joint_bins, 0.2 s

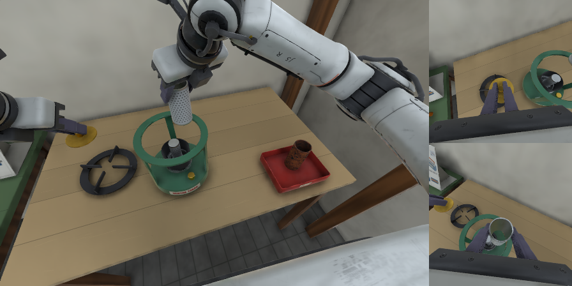R joints 81 23 -63 107 -122 92 49, 540 -8 329, 55 27 -79, 44 -90 0, 57. L joints 55 56 -40 122 -122 92 41, 522 256 271, 57 -8 -82, -15 -99 -1, 14. Torso joints 379. Base. Head -13 50. Camera 145 -17 584, 63 -14 -77, -22 -98 0

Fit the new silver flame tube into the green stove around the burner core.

125 118 123 129 124 124 132 94 128 128 128 128 128 128 128 0 128 128 128 128 128 128
